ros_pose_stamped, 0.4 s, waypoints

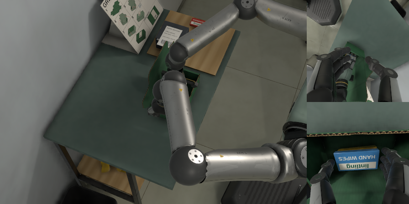R 592 -2 841, 1 0 -100, -15 99 0, 118, tips 0 -70 145, 23 66 147, 0 65 147, -23 66 147. L 532 188 1015, 12 -16 -98, 81 59 0, 36, tips 0 28 145, 23 -26 146, 0 -26 146, -23 -26 146. Base. Camera 140 826 2371, 29 -42 -86, -87 -49 -5
right_pose: {position: {x: 0.5922, y: -0.0018, z: 0.8407}, orientation: {x: -0.074, y: 0.997, z: -0.002, w: 0.003}}
right_gripper: {position: 0.1179}
right_thumb: {thumb_x: 0.0000, thumb_y: -0.0702, thumb_z: 0.1450}
right_index: {index_x: 0.0230, index_y: 0.0658, index_z: 0.1470}
right_middle: {middle_x: 0.0000, middle_y: 0.0655, middle_z: 0.1471}
right_ring: {ring_x: -0.0230, ring_y: 0.0656, ring_z: 0.1472}
left_pose: {position: {x: 0.5323, y: 0.1875, z: 1.0148}, orientation: {x: 0.450, y: 0.887, z: -0.047, w: 0.089}}
left_gripper: {position: 0.0359}
left_thumb: {thumb_x: 0.0000, thumb_y: 0.0277, thumb_z: 0.1448}
left_index: {index_x: 0.0230, index_y: -0.0263, index_z: 0.1463}
left_middle: {middle_x: 0.0000, middle_y: -0.0259, middle_z: 0.1463}
left_ring: {ring_x: -0.0230, ring_y: -0.0260, ring_z: 0.1464}
base: {forward: 0.0000, left: 0.0000, turn_left: 0.000}

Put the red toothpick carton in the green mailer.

right_pose: {position: {x: 0.5927, y: -0.0020, z: 0.8852}, orientation: {x: -0.074, y: 0.997, z: -0.003, w: 0.003}}
right_gripper: {position: 0.1177}
right_thumb: {thumb_x: 0.0000, thumb_y: -0.0688, thumb_z: 0.1450}
right_index: {index_x: 0.0230, index_y: 0.0670, index_z: 0.1471}
right_middle: {middle_x: 0.0000, middle_y: 0.0662, middle_z: 0.1472}
right_ring: {ring_x: -0.0230, ring_y: 0.0668, ring_z: 0.1473}
left_pose: {position: {x: 0.5322, y: 0.1875, z: 1.0149}, orientation: {x: 0.451, y: 0.887, z: -0.046, w: 0.089}}
left_gripper: {position: 0.0360}
left_thumb: {thumb_x: 0.0000, thumb_y: 0.0279, thumb_z: 0.1448}
left_index: {index_x: 0.0230, index_y: -0.0266, index_z: 0.1463}
left_middle: {middle_x: 0.0000, middle_y: -0.0258, middle_z: 0.1464}
left_ring: {ring_x: -0.0230, ring_y: -0.0263, ring_z: 0.1465}
base: {forward: 0.0000, left: 0.0000, turn_left: -0.001}
